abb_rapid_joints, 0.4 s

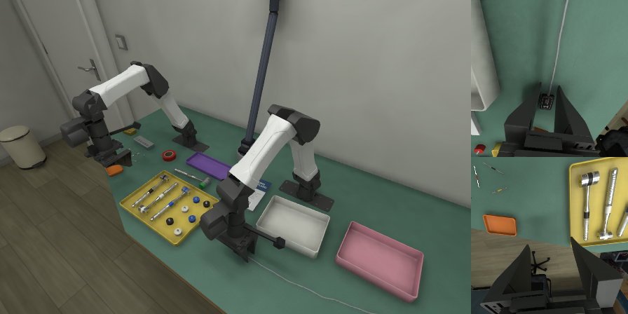R joints 1 24 74 81 90 -2, 398 -298 127, 2 -1 -100, -6 100 -1, 75. L joints 15 20 107 54 92 -76, 392 264 12, 0 4 -100, 100 -2 0, 30. Camera 728 481 713, -62 -47 -63, -58 81 -3
T_ROB_R: MoveAbsJ [0.9,23.6,74.4,80.8,90.4,-2.4], vmax, fine, tool0;
T_ROB_R: g_MoveTo 75.0;
T_ROB_L: MoveAbsJ [14.7,19.9,106.9,53.6,92.2,-76.3], vmax, fine, tool0;
T_ROB_L: g_MoveTo 30.0;

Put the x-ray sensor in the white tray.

T_ROB_L: MoveAbsJ [14.7,19.9,106.9,53.7,92.2,-76.3], vmax, fine, tool0;
T_ROB_L: g_MoveTo 22.0;
